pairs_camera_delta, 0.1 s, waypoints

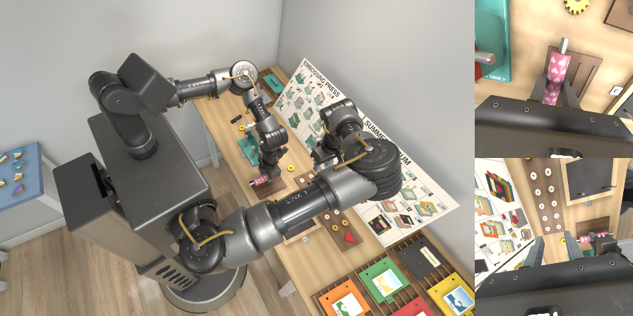R 316 29 940, 3 54 84, -90 38 -21, 40. L 137 83 1132, 3 54 84, 44 75 -50, 29. Base. Camera 1027, -4 -54 -84

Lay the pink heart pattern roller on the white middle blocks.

R: position x=+0 y=-1 z=+0 rotation rx=+0.0 ry=+0.0 rz=+0.1 | L: position x=-1 y=-8 z=-13 rotation rx=+0.0 ry=-0.2 rz=-0.5 grip=-28 | base forward=+0 left=+0 turn_left=+0.1
